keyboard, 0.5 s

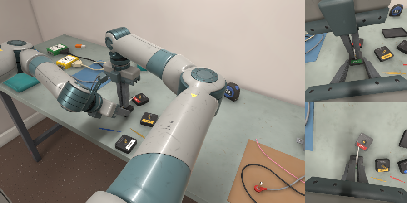R -104 526 651, 0 100 -1, 86 0 -51, 7. L -119 542 627, 36 71 61, 85 1 -52, 55. Camera 563, 1 62 78, 100 -1 0

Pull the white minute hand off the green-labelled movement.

R> r19 x3 L> x5
